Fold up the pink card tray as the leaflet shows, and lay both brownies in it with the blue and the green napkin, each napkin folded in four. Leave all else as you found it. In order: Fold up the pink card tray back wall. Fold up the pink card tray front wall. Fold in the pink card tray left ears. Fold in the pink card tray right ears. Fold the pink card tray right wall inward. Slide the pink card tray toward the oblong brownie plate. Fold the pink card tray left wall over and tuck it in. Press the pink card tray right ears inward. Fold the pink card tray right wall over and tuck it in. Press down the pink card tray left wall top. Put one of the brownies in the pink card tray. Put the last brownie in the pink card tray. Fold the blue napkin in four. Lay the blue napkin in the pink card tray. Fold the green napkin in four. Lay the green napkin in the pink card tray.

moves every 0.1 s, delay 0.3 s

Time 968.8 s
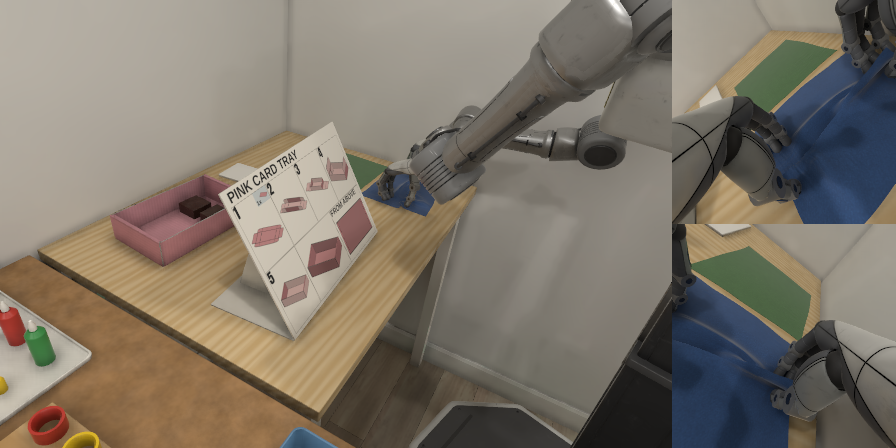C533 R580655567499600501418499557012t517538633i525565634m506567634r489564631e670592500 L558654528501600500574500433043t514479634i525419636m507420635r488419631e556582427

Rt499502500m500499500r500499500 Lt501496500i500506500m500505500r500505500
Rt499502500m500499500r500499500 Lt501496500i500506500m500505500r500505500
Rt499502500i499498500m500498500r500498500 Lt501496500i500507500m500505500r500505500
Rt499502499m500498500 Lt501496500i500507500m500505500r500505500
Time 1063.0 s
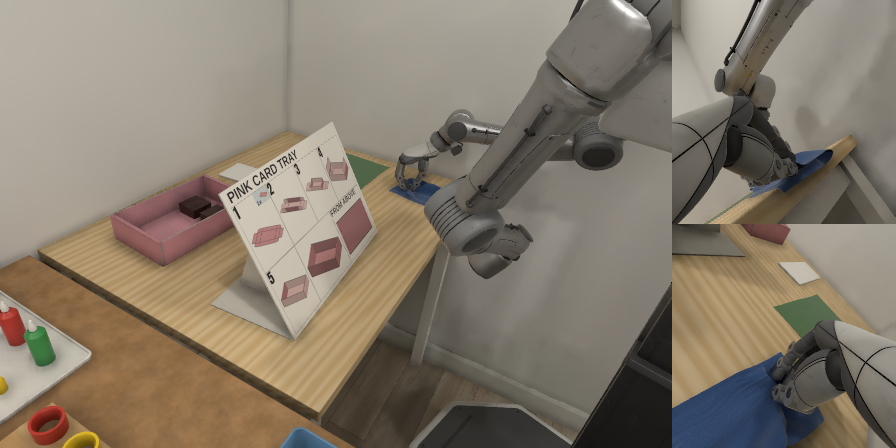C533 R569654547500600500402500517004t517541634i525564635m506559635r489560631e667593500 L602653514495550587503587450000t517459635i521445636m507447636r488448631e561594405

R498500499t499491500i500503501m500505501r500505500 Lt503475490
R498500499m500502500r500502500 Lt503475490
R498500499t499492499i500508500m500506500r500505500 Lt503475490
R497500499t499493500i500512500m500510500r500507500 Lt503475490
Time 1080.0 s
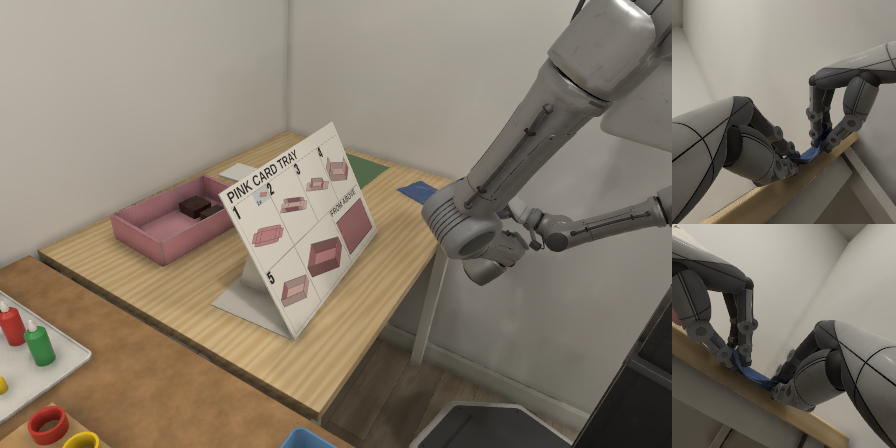C533 R611655523427550546458413527000t517541635i523555636m506553636r489551632e710594457 L599655510495550587503587450000t517459635i528447635m506446636r489449632e559594403

R498496501499500499500t503524490 L497495502499500500500t503475490
R495491504498500498500t503524490 L495491505499500499500t503475490
R494488506497501496500t503524490 L492488507499500499500t503475490i495514494
R494488506497501496500t503524490 L490487508499500499500t503475490
R493487506497501496500t503524490 L492488506t503477491i495513495
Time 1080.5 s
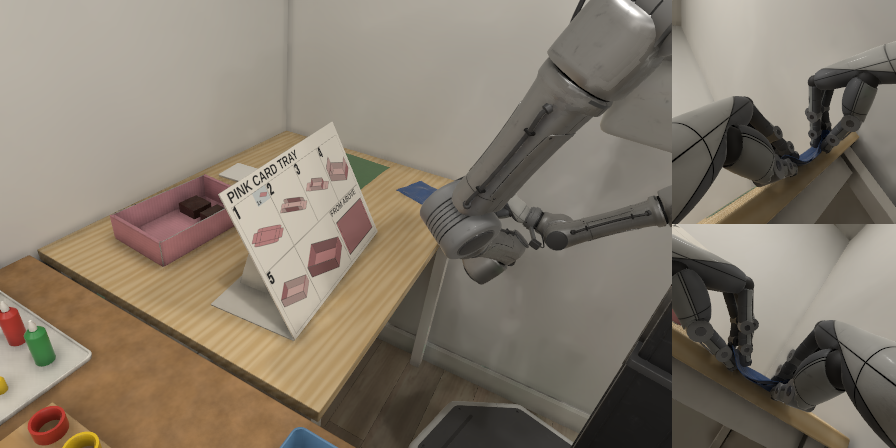C533 R611655523427551546457414527000t517541635i523555636m506553636r489551632e711594457 L599654510496551586504586449000t517459635i526447635m507446636r489449632e558594403

R493487506497500496500t503524491 L494488505499500499500t502483494i496509496m499505497
R493486507496501495500t503524491 L493486507498500498500t502487496i497507497m500504498
R492486508495501493500t503524490 L493485509497501497500t502486495m500504498
R491485509494502491500t503524490 L491485509496501496500t502486495e482491505
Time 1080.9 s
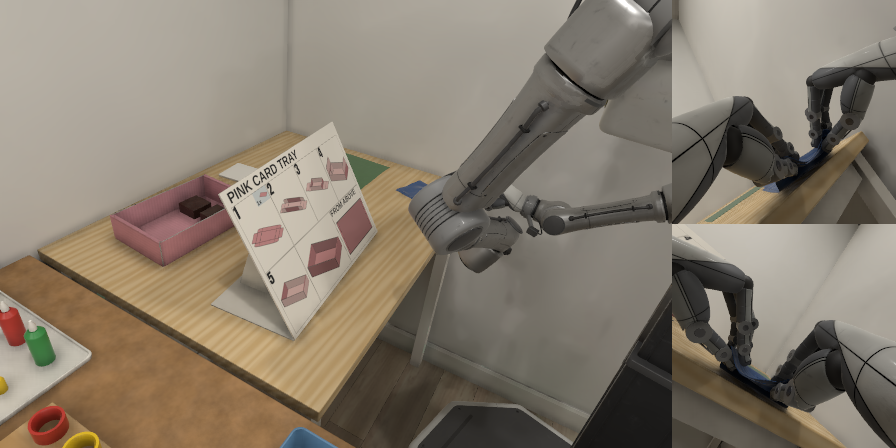C533 R608650526431557544453418532000t517541635i523555636m506553636r489551632e712594454 L595650514497552585505585448000t517459635i526447635m507447636r489449632e554592403

R490484510493502490500t503524490 L490486509496501496500t502486495e482490506
R489484510493502490500t503524490 L490486510496501496500t502486496
R489484510493502491500t503524490 L490486510496501496500t502485496
R490486510492502490500t503524491 L491487509495501496500t502485496
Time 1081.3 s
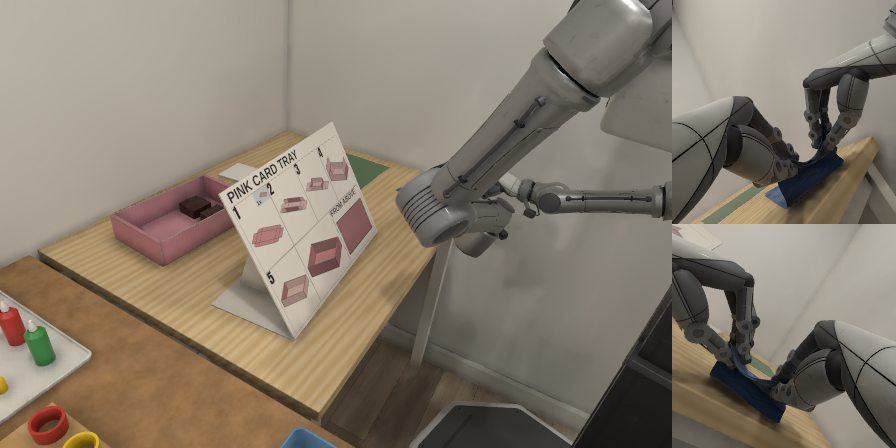C533 R605645530438568540445427539000t517541635i523555636m506553636r489551632e710594450 L592644518500557582509582443000t517460635i526448635m507447636r489449632e548589404

R490488510492502489500t503524491 L491488510495501496500t502485496
R490489510492502489500t503524490 L490490510495501495500t502485495
R489489510491502489500t503524490 L490490510495501495500t502485495
R489490511491502488500t503524490e475507515 L491490510495501495500t502485495
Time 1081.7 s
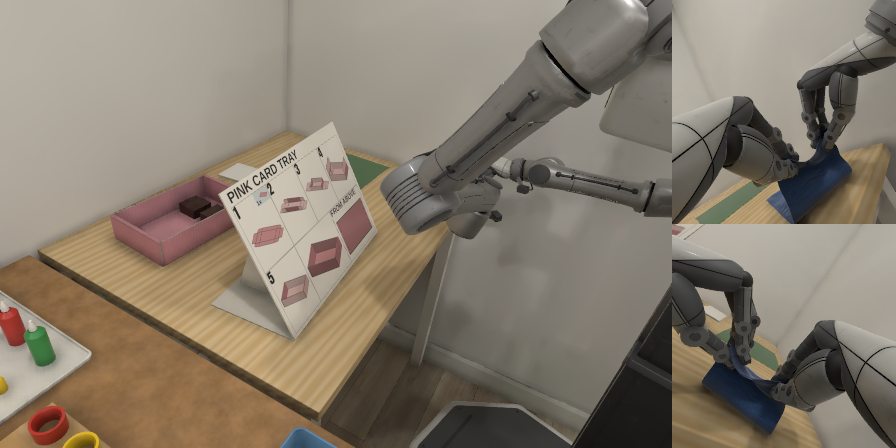C533 R601640535450580533436440549000t517541635i523555636m506553636r489551632e701597445 L588639522504562578512577438000t517460636i526448635m507447636r489449632e541586406

R490490511492502488500t503524490e482506525 L491490511495501495500t502485495
R490494511492502488500t503524490e485504531 L491495510495501495500t502485495
R490500512491502489500t503524490e486503535 L490500510495501496500t502485495
R489503512491502489500t503524491e488501539 L489504511495501496500t502485495
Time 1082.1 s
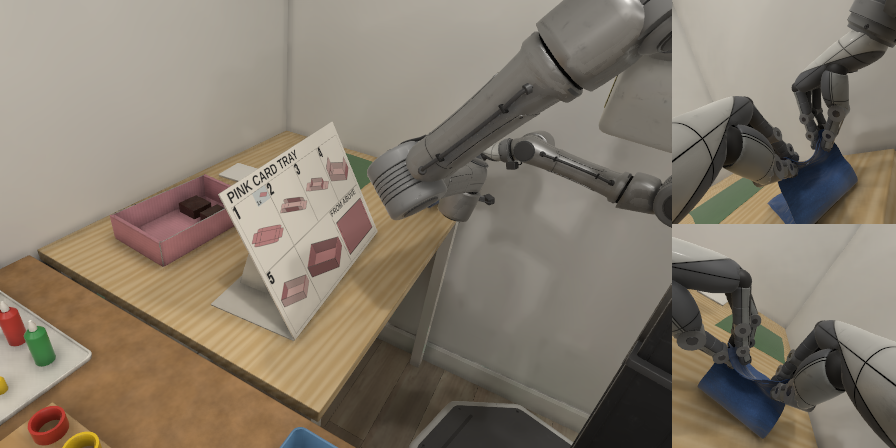C533 R597636539465591523429458557000t517541635i523556636m506553636r489551632e689600447 L584636527510567573517572432000t517460635i526448635m507447636r489449632e536581410

R488504511492502489500t503524491e489499542 L489505511495501496500t502485495
R488504511492502489500t503524490e488497544 L490504511495501495500t502485495
R489504511491502489500t503524490e487495545 L490504510495501495500t502485496
R490504511492502490500t503524490e484495538 L491505509496501496500t502485496
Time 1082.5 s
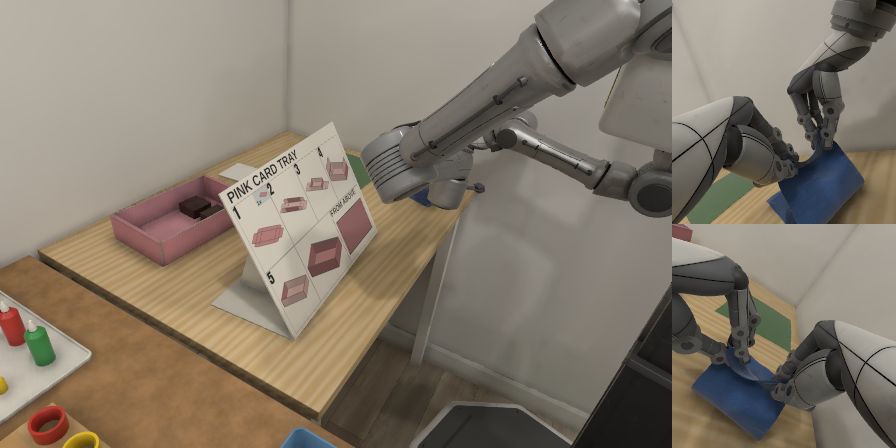C533 R593637544481597511426478563000t517541635i523556636m506553636r489551632e684601461 L580637532516571568520565427000t517460635i526448635m507447636r489449632e533577414

R491506510494501491500t503524490 L492506509496501497500t502485495
R491507509494501492500t503524490 L492507508496500497500t502485495
R491507509494501492500t503524490 L491507508497500497500t502484495
R491507509494501492500t503524490 L491507508497500497500t502485495
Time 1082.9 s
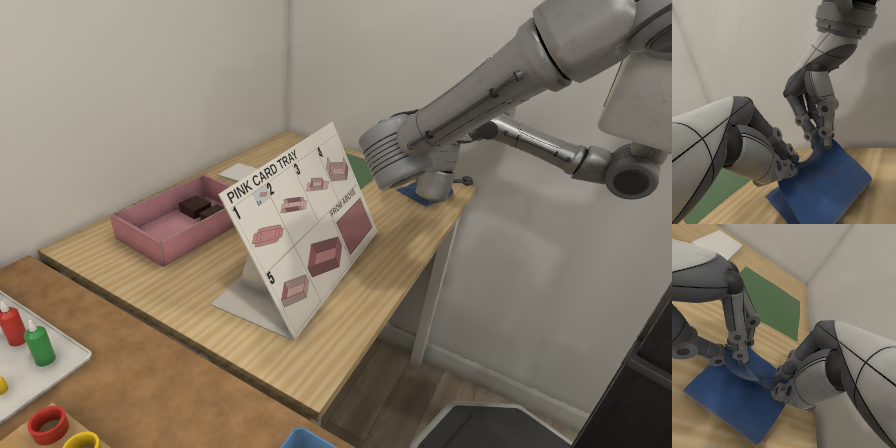C533 R589640549496600500426497567000t517541635i523556636m506553636r489551632e679600478 L576639536521575563523559423000t517460636i526448635m507447636r489449632e532573419

R491507509495501493500t503524490 L492507508497501497500t502485495
R494504506497501495500t503524490 L495504506t502485495
Rt503524490 L498501501499500500500t502485495
Rt503524490 L500498498t502485495
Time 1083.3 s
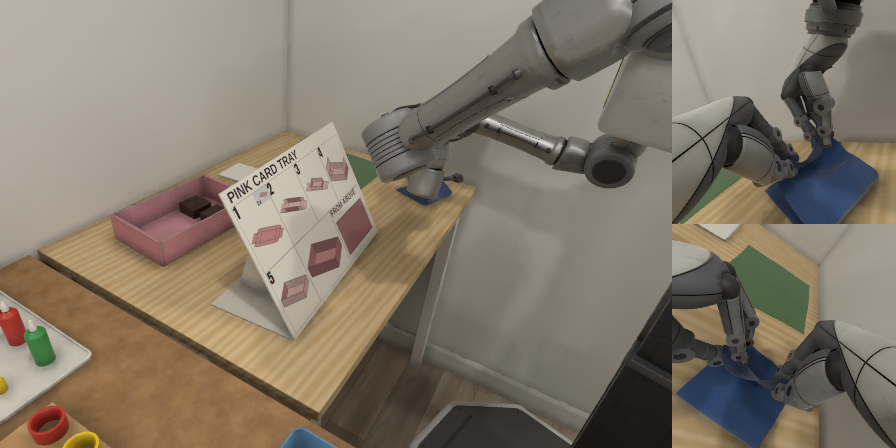C533 R585643553507599491427512568000t517541635i523556636m506553636r489551632e670598486 L573643540525577559525554420000t517460635i526448635m507447636r489449632e533572423

Rt503524490 Lt502485496
Rt503524490 Lt502485496
Rt503524491 Lt502485495
R498501500t503524491 L499501501t502485495
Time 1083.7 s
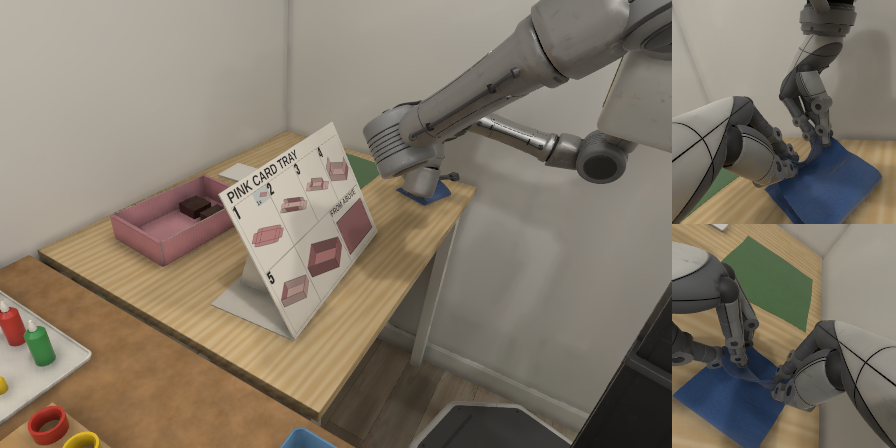C533 R584644554510599489428515568000t517541635i523556636m506553636r489551632e667597489 L572644541526577558526552419000t517460635i526448635m507447636r489449632e534571425

R497505502499500499500t503524490 L497504502499500499500t502485495
R496507503498500497500t503524490 L496506503t502485495
R496508504498501497500t503524490 L496507504499500499500t502485495
R496508504498501497500t503524490 L497507503499500499500t502485495
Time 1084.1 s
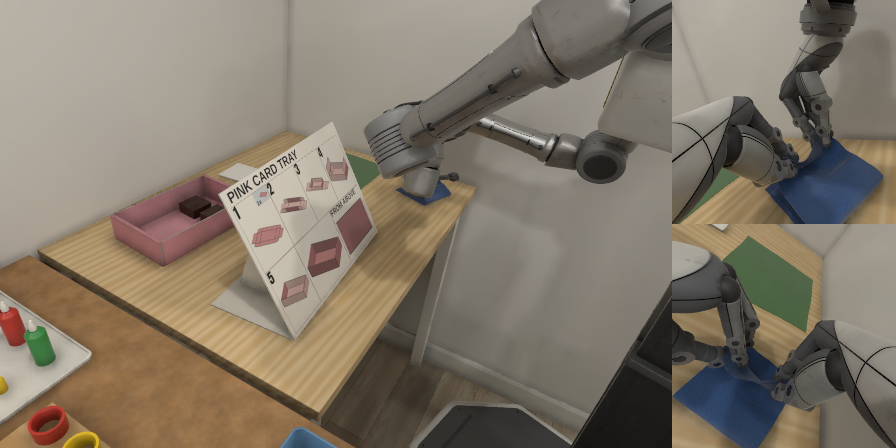C533 R584645554510599489428515568000t517541635i523556636m506553636r489551632e667597489 L572645542526577558526552419000t517460635i526448635m507447636r489449632e534571425

R496508503498500497500t503524490 L496507503499500499500t502485495
R495507503498500497500t503524490 L496506503499500498500t502485495
R496508503498501498500t503524490 L496506503t502485496
R497506503498501498500t503524490 L497506502499500499500t502485496
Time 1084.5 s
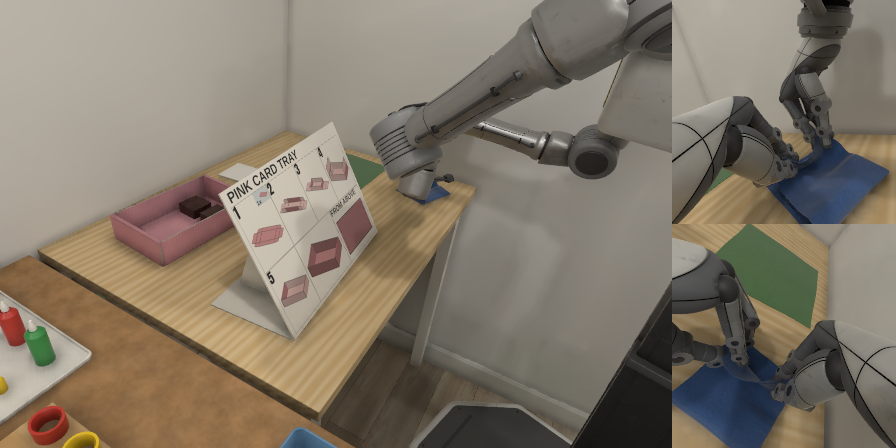C533 R583649556515598485430521568000t517541635i523556636m506553636r489551632e663595492 L570648544528578556526550418000t517460635i526448635m507447636r489449632e537572426

Rt503524490 Lt502484495m499504498
Rt503524490 L500499499t502485495
Rt503524490 Lt502485495
R500499499t503524490 Lt502485495
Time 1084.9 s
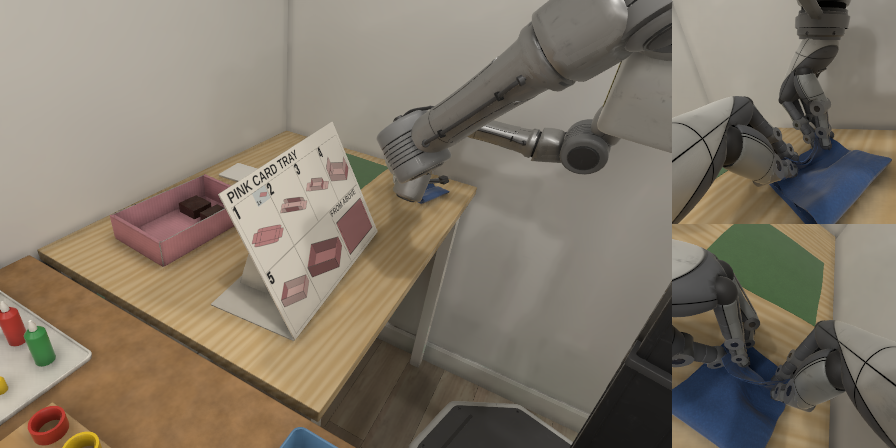C533 R581652558518597482431526567000t517541635i523556636m506553636r489551632e658594495 L569651545529578555527548417000t517460636i526448635m507447636r489449632e541574428

Rt503524490 Lt502485495
Rt503524491 Lt502485495
R499499500t502519493i499489495m500497497r500503500 L500498500t501489497i498503499m500501499r500497500
R498498500t501511497i500495498m500500499r500504500 L499497501t501491498i499500500m500500499
R498498500t500501499i501504499m500506499r500508500 L499497501t500497499i500493501m500494500r500492500
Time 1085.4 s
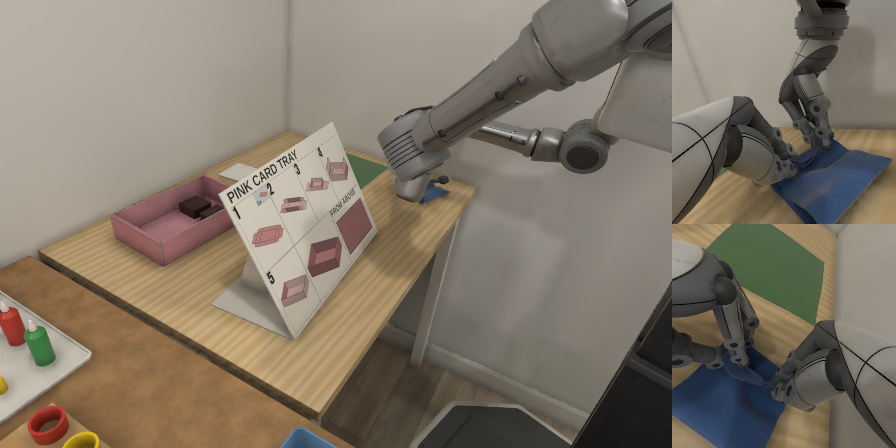C533 R581652558518597482431526568000t517541635i523556636m506553636r489551632e658594495 L569651545529578555527548417000t517460635i526448635m506447636r489449632e541574428

R498498501t500501500i500501499m500503500r500505500 L499497501t501495499i500495501m500498500r500497500
R498498501t500497500i500504499m501505500r500506500 L499497501t500498499i500493500m500495500r500495500
R498498501t500498500m501502500r500503500 L499497501t501496499m501500500r500500499
R499498500t499495500i500505500m500505500r500505500 L500497501t500500499i500490499m500497500r500497500
